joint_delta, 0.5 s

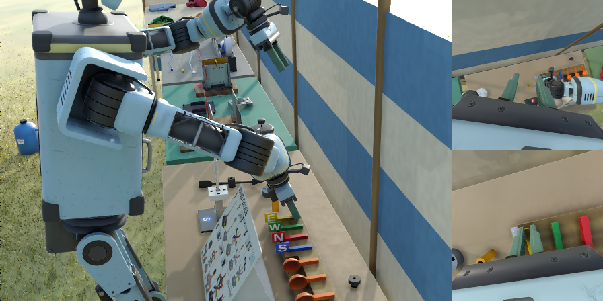R joints 71 14 -103 73 -135 62 89, 502 -79 761, 35 -7 -93, -19 -98 0, 11. L joints 90 27 -62 96 -109 89 27, 539 74 1174, 40 -30 -87, -59 -81 1, 36. Torso joints 514. Base. Camera -75 -1459 1644, 24 88 -41, 95 -30 -7

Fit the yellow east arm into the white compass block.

R555547482622519515459496 L499500500500500500500500
